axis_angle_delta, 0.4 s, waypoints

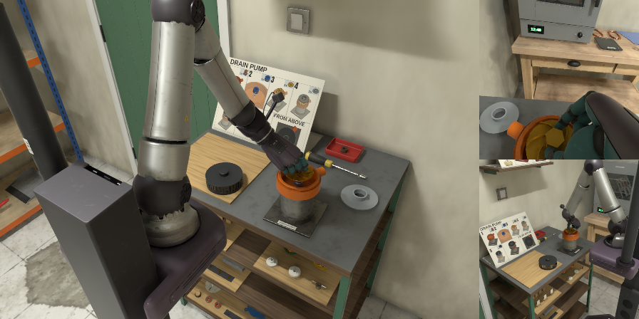R 465 -114 196, 46 -15 -88, -31 -95 0, 13, tips 15 26 124, 16 65 126, 6 45 63, -10 43 56, -22 41 51. Base. Camera -318 -475 896, 64 46 -62, 56 -83 -4

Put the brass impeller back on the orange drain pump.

position: -0.2 0.0 -0.3; rotation: 0.03 0.33 -0.94 0.4; gripper: 0.0; thumb: 0.2 1.8 -0.5; index: 0.2 -1.7 -0.6; middle: 0.0 0.0 0.0; ring: 0.0 0.0 0.0; little: 0.1 -0.1 0.1
base: -0.1 0.0 0.0
